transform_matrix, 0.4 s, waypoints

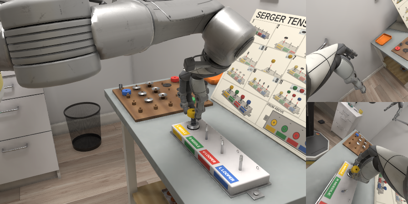R 625 -263 889, 2 2 -100, -17 99 1, 21, tips 15 31 134, 25 69 135, 7 68 135, -12 46 61. L 584 338 1087, 0 0 -100, -100 0 0, 104, tips 9 10 133, 25 -112 135, 6 -113 135, -11 -113 131. Base. Camera 381 -900 1222, 20 89 -41, 97 -24 -4
right matrix: -0.985 -0.168 0.021 0.625 -0.168 0.986 0.016 -0.263 -0.023 0.012 -1.000 0.889; gripper: 0.021; thumb: 0.015 0.031 0.134; index: 0.025 0.069 0.135; middle: 0.007 0.068 0.135; ring: -0.012 0.046 0.061
left matrix: 0.001 -1.000 -0.003 0.584 -1.000 -0.001 -0.002 0.338 0.002 0.003 -1.000 1.087; gripper: 0.104; thumb: 0.009 0.010 0.133; index: 0.025 -0.112 0.135; middle: 0.006 -0.113 0.135; ring: -0.011 -0.113 0.131
base: 0.000 0.000 0.000

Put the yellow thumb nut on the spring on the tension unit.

right matrix: -0.888 0.461 0.002 0.625 0.461 0.887 -0.007 -0.264 -0.005 -0.006 -1.000 0.890; gripper: 0.006; thumb: 0.015 0.047 0.129; index: 0.024 0.061 0.133; middle: 0.006 0.061 0.132; ring: -0.011 0.046 0.060
left matrix: 0.001 -1.000 -0.002 0.583 -1.000 -0.001 -0.001 0.338 0.001 0.002 -1.000 1.087
